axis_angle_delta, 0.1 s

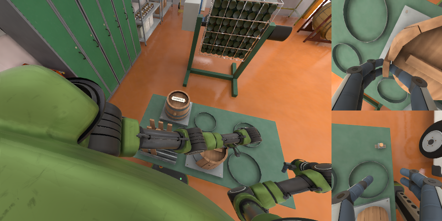R 427 -575 265, -23 -26 -94, -93 -24 30, 59, tips 0 -39 145, 12 37 146, -12 37 146. L 464 -254 197, 14 -19 -97, -56 79 -24, 8, tips 0 12 145, 12 -13 146, -12 -13 147. Base. Camera 92 30 1004, 44 25 -86, 50 -87 0

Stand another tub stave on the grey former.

right position: 0.0 0.0 0.0; gripper: 5.9; thumb: 0.0 0.0 0.0; index: 0.0 0.0 0.0; middle: 0.0 0.0 0.0
left position: -0.2 0.1 -0.5; rotation: -0.89 -0.45 0.00 0.4; gripper: 0.0; thumb: 0.0 -1.2 -0.5; index: 0.0 1.0 -0.4; middle: 0.0 1.1 -0.4
base: 0.0 0.0 0.0
